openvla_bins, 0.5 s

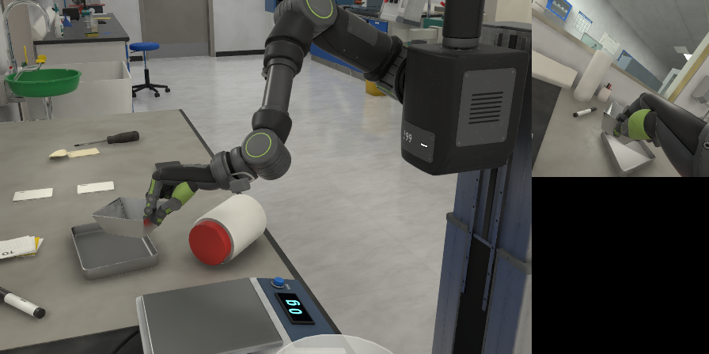R -184 65 929, -49 85 21, -85 -52 11, 0, tips 15 45 112, 23 59 112, 7 57 115, -12 47 55, -26 45 51. Camera 533, -1 -94 -35

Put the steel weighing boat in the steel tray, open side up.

75 125 192 127 215 155 0 128 128 128 128 128 128 128 128 128 128 128 128 128 128 128
